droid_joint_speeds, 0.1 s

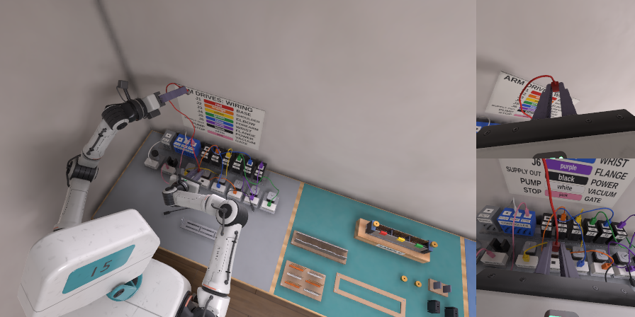R joints 100 -3 -119 90 -135 73 114, 593 47 146, 80 -3 -60, -5 -100 0, 17. L joints 89 26 -39 86 49 -72 -112, 688 115 562, 89 -37 -27, -9 -72 69, 17. Torso joints 395. Base. Camera 92 -298 1274, 49 15 -86, 34 -94 3

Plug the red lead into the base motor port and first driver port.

[-0.15, -0.01, -0.07, -0.08, -0.09, -0.08, 0.00, 1.00, 0.24, -0.06, -0.48, -0.45, 0.01, -0.30, -0.89, 1.00, 0.000, 0.000, 0.000, 0.00]
